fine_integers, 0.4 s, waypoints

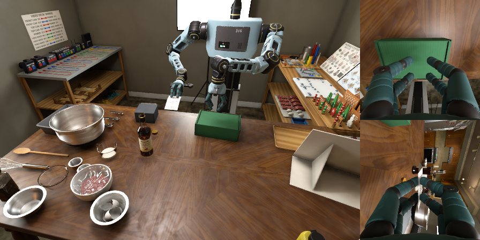R 437 -273 1038, 97 7 -25, 25 1 97, 0, tips 19 -5 131, 19 6 129, -19 5 129, -19 -6 131. L 534 -19 1068, 0 1 -100, 1 -100 -1, 24, tips 19 20 131, 19 -20 131, -19 -20 131, -19 20 131. Base. Camera 1423 59 1581, -79 -24 -56, -29 96 -1
43674,-27255,103798,13565,14477,11275,0,1852,-483,13120,1857,621,12930,-1857,525,12926,-1857,-603,13092,53370,-1901,106837,-31335,-99,-74,2399,1859,2012,13067,1857,-2007,13112,-1857,-1975,13122,-1857,2010,13125,0,0,0

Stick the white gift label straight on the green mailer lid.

45178,-13615,103947,13845,14266,10945,0,1852,714,12498,1857,-318,12521,-1857,-396,12511,-1857,1072,12191,53381,-1900,106830,-31337,-96,-66,2440,1859,2019,13064,1857,-2043,13122,-1857,-2013,13131,-1857,1985,13139,-23,3,-2
